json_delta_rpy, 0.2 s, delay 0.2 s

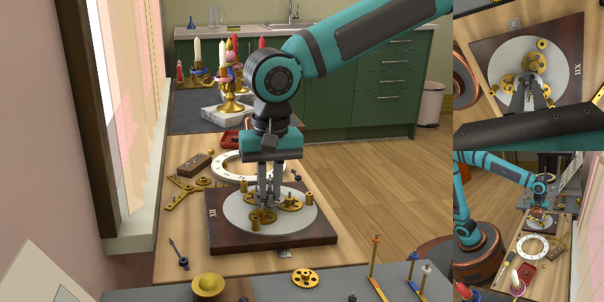R 639 262 60, 0 0 -100, 94 35 0, 16. Camera 548 897 417, 24 -89 -39, -97 -25 -3

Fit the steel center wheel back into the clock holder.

{"arm": {"position": {"x": -0.1, "y": -0.1, "z": -0.5}, "grip": 0.00}}
